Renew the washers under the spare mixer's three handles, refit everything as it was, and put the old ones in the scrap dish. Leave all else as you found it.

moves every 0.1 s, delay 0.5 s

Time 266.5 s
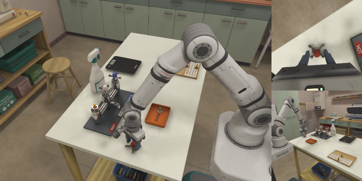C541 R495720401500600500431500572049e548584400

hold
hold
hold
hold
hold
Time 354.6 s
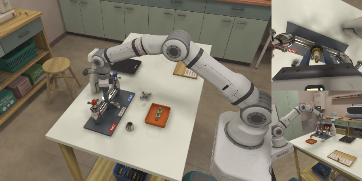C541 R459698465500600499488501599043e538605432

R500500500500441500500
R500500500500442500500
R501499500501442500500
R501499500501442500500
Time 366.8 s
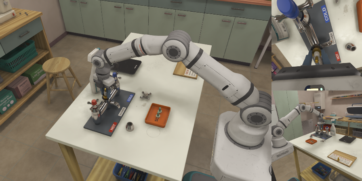C541 R459698465501600500572499431030e538605432

R500500500500558501500
R500500500500559501500
R500500500500559501500
R500500500500559501500
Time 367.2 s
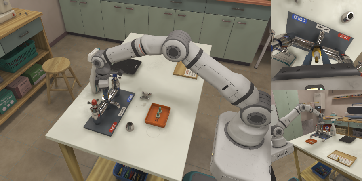C541 R459699465501600500497500400030e538605432

R500500500500558501500
R500500500500558501500
R500500500500559501500
R500500500500559501500
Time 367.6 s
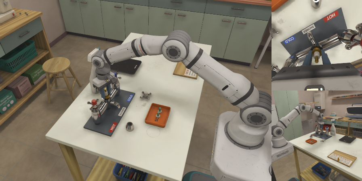C541 R459699465501600500424500435030e538605432

R500500500500558501500
R500500500500558501500
R500500500500559501500
R500500500500554501500
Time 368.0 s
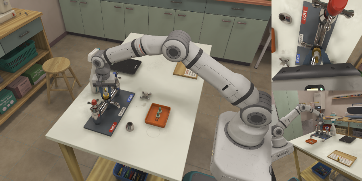C541 R459699465501600500401501513030e538605432

R500500500500544500500
R500500500500529500500
R500500500500514500500
hold
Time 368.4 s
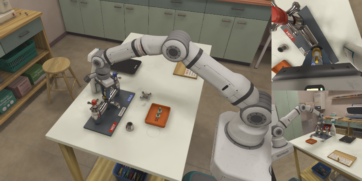C541 R459699465501600499443501582030e538605432

hold
R500500500500500500513
hold
hold
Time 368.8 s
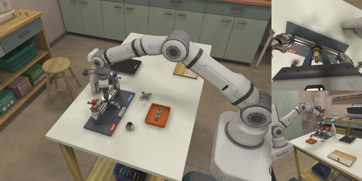C541 R459699465501600499494501600030e538605432

hold
R501499500500498501500
R500499500500487500500
R500499500500474500500
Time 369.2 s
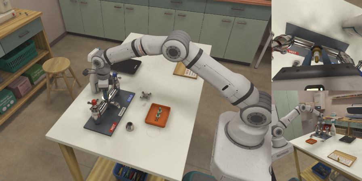C541 R459699465501600499496501600037e538605432

R500501500501461500500
R501500500501452500500
R501499499500447500500
R500500500500446500500
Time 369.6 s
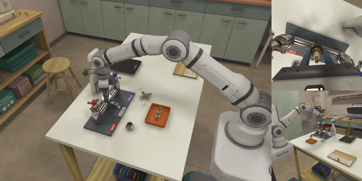C541 R459699465500600499493501600043e538605432

R500500500500446500500
R500500500500446500500
R500499500500446500500
R500500500500446500500
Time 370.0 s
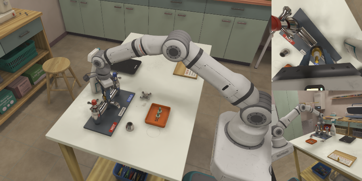C541 R459699465500600500439500579043e538605432

R501500500501446500500
R501500500501445500500
R500499500500445500500
R500500500500446499500
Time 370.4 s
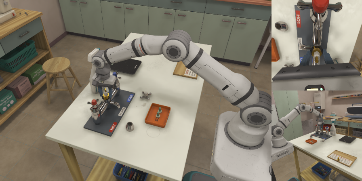C541 R458699465500600500401500514043e538605432

R500500500501446499500
R500500499501446500500
R500499500500446500500
R500499500500446500500
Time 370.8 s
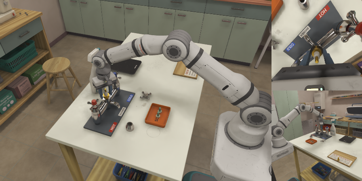C541 R459699465500600500420500440043e538605432

R500500500500446500500
R500500500500446500500
R501500500500446500500
R501500500501446500500
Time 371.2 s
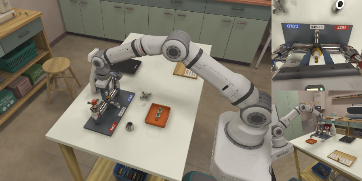C541 R458699465500600500484500401043e538605432

R500499500501446500500
R500499500500447500500
R500500500500454500500
R500500500500465500500
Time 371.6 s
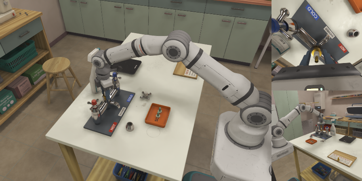C541 R458699465500600499558499418043e538605432

R500499500500480500500
hold
hold
R501500500500500500478
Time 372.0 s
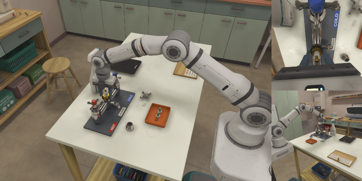C541 R459699465500600500598500480043e538605432

hold
hold
hold
hold
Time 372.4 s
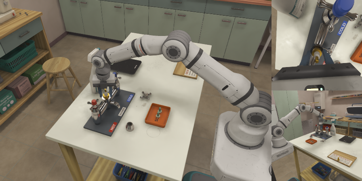C541 R458699465500600499600500505043e538605432

hold
R500499500500503500500
R500500500500513500500
R500500500500526500500
